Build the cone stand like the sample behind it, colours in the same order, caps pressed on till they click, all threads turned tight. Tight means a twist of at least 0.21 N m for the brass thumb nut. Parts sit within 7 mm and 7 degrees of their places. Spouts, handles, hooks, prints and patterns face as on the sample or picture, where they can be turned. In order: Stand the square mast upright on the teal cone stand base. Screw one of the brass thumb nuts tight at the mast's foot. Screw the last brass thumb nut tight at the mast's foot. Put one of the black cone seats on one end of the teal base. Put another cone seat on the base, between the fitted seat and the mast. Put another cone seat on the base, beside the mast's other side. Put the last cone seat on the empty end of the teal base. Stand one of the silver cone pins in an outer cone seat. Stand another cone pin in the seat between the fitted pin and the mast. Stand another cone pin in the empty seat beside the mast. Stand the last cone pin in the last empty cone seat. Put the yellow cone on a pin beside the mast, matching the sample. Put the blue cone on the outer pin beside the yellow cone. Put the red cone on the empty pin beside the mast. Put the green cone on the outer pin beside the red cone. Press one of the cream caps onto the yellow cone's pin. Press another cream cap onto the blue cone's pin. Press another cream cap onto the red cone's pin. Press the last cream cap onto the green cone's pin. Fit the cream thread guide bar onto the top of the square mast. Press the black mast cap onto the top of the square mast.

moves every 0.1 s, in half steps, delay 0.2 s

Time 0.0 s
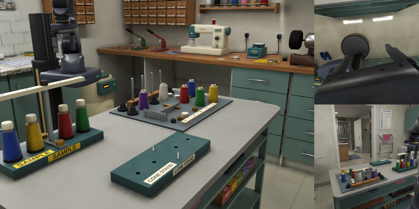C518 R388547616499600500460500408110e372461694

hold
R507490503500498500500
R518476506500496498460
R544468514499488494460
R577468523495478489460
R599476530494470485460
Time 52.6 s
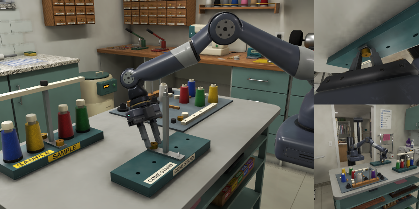C518 R499607471531586460580499560031e554513486

R506498482
R518498473
R525498467
R526498469
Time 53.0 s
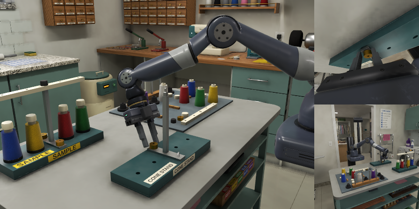C518 R498607471531586460580499560031e553516487

R521498485
R513498501
R498498519
R486498528
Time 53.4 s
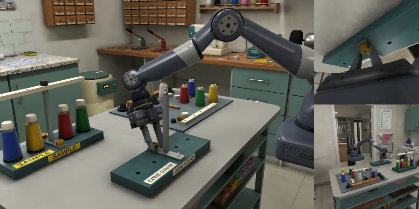C518 R502607466531586460580499560031e555510484

R479498536
R481498533
R486498518
R492498500
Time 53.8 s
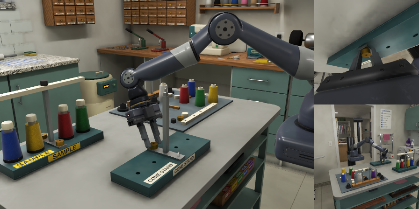C518 R499607472531586460580499560031e554513486

R506498482
R518498473
R524498470
R524498470
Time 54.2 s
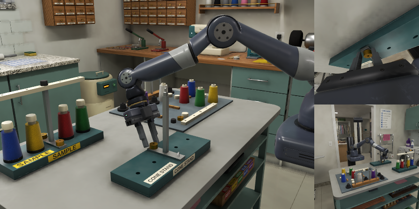C518 R498607471531586460580499560031e553516487

R516498480
hold
hold
hold
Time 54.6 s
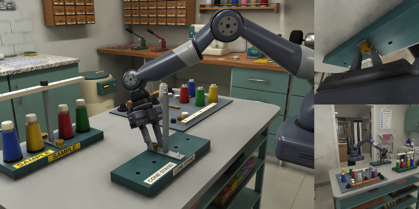C518 R501607466531586460580499560031e555511484

R507498504
R509498510
R498498519
R486498528
R481498533
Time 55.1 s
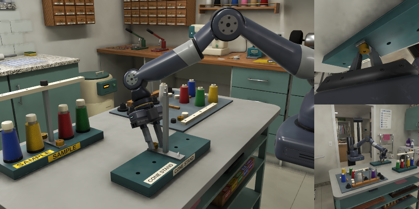C518 R502607467531586460580499560031e555511485

R481498531
R486498518
R492498500
R506498482
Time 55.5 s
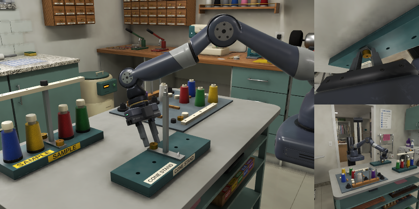C518 R497607473531586460580499560031e553515487

R518498473
R525498467
R526498469
R521498483
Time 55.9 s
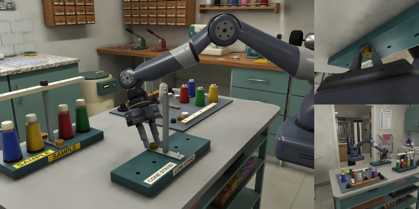C518 R500607468531586460580499560031e554513485

R513498501
R498498519
R486498530
R481498533
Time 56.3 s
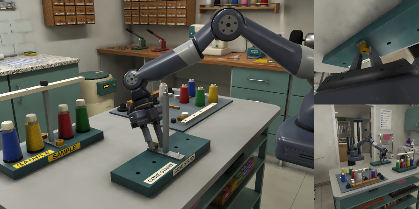C518 R502606467531586460580499560031e555510484

R481498531
R486498518
R492498502
R506498482
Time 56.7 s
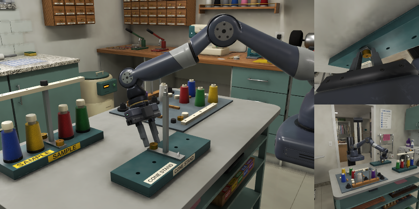C518 R497607473531586460580499560031e553515487

R518498473
R524498470
R524498470
R521498483
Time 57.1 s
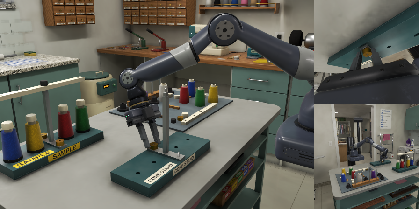C518 R500607468531586460580499560031e554513485

R515498501
R498498519
R486498530
R481498535
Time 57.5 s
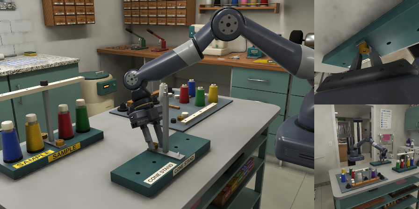C518 R502606467531586460580499560031e555510484

R481498533
R484498518
R490498502
R507498484
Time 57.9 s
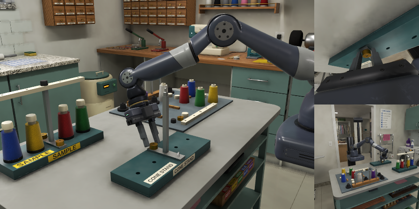C518 R498606473531586460580499560031e553515487

R518498473
R524498470
R524498470
R521498485
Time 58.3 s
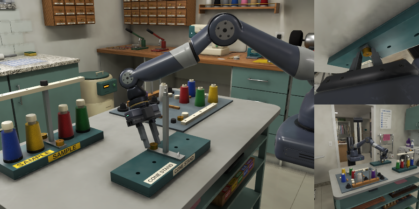C518 R499607469531586460580499560031e554514486

R515498501
R498498519
R486498528
R479498536
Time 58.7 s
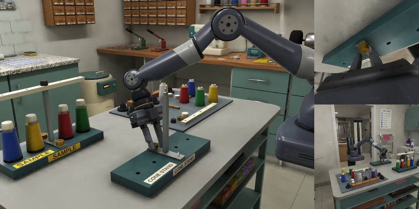C518 R502606467531586460580499560031e555510484

R481498533
R484498518
R492498500
R506500482
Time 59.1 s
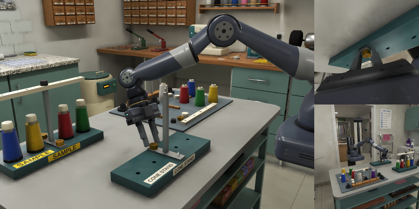C518 R498606473531586460580499560031e553515487

R518498473
R523498468
R524498470
R521498485
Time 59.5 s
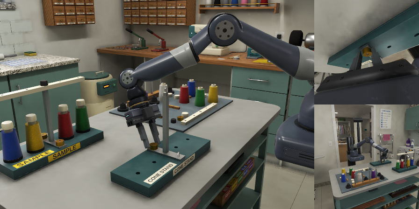C518 R499607469531586460580499560031e554514486

R515498501
R498498519
R486498528
R479498536
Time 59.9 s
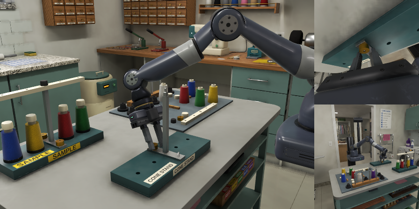C518 R502607467531586460580499560031e555510484

R479498534
R484498520
R492498502
R506498482
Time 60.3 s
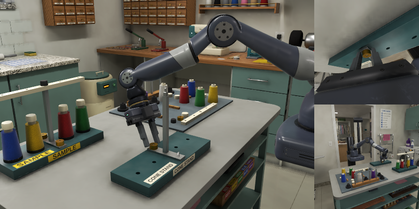C518 R497607473531586460580499560031e553516488

R518498473
R523498468
R524498470
R521498483
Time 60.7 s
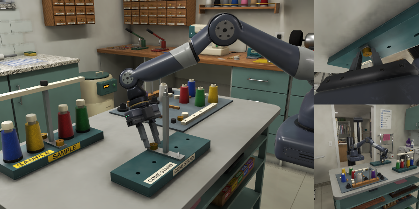C518 R499607469531586460580498560031e554514486

R515498501
R498498519
R485498526
R488498519
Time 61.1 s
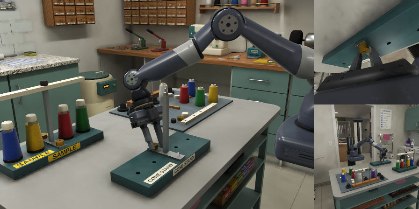C518 R502606467531586460580499560031e555511485

R494498508
hold
hold
hold
